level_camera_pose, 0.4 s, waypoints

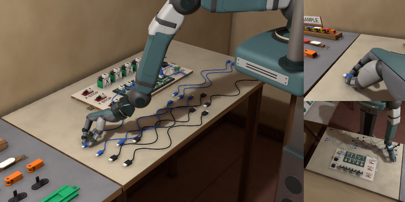R -222 853 1247, -40 77 -50, -78 -1 62, 2, tips 17 33 125, 16 58 126, 6 43 74. Base. Camera 867, 0 49 87, 100 1 0
R444713562460577450422499562002t500500500i500500500m500500500 B500500500

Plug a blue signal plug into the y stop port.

R445714562460577451422499563000t500513496i502487495m500500498 B500500501
